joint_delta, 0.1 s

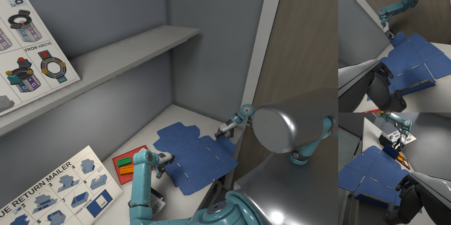R joints 36 34 -19 97 71 -81 -44, 500 -204 67, 3 7 -100, 36 93 8, 25, tips 17 20 105, 16 76 108, 6 44 74. L joints 44 39 -34 95 77 -72 -42, 507 182 66, 3 -8 -100, -32 94 -8, 24, tips 18 -20 105, 16 -76 107, 6 -43 74. Torso joints 271. Base. Camera -23 421 881, 70 -37 -61, -51 -86 -6

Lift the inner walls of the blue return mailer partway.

R505469475509470512530498t502502499i500500500m500500500 L504468479510466511536499t501499499i500500500m500500500 T499 B500500500
